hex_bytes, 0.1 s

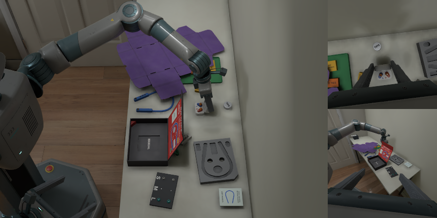R -315 1213 591, 52 52 68, 76 8 -64, 128. L 144 1477 1137, 21 98 0, 2 0 -100, 63. Base. Camera 1531, -3 80 60, 100 4 0

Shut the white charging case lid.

8028008048008008000008017E37FD7EB85A884850800800800
